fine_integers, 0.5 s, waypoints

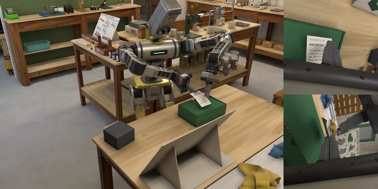R 449 115 143, 93 33 -18, 17 6 98, 0. L 548 143 168, 32 -28 -91, 30 -88 37, 0. Base. Camera 1725 -525 842, -86 22 -46, 25 97 -1
44901,11469,14302,11371,16045,13461,16,54800,14335,16810,27265,5177,3764,0,0,0,0

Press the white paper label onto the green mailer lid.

44876,11558,10678,11357,16059,13465,0,54765,14471,12880,27266,5173,3778,6,3,5,3
